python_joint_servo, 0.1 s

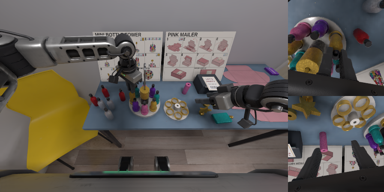R joints 103 95 -121 141 -122 45 -151, 365 -267 144, 55 28 -79, -45 89 0, 61. L joints 87 25 -94 98 -93 85 -150, 430 62 129, 0 0 -100, 68 73 0, 15. Torso joints 383. Base. Head 0 53. Camera 115 0 488, 61 0 -80, 0 -100 0
right.servo_j([1.806, 1.651, -2.112, 2.453, -2.135, 0.786, -2.630])
right.gripper.move(0.061)
left.servo_j([1.525, 0.439, -1.640, 1.713, -1.628, 1.490, -2.616])
left.gripper.move(0.015)
torso.move(0.383)
base.move(0.000, 0.000, 0.000)
head.move(-0.002, 0.919)

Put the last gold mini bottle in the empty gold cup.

right.servo_j([1.799, 1.638, -2.120, 2.450, -2.151, 0.775, -2.619])
right.gripper.move(0.044)
left.servo_j([1.523, 0.440, -1.641, 1.716, -1.630, 1.489, -2.614])
left.gripper.move(0.009)
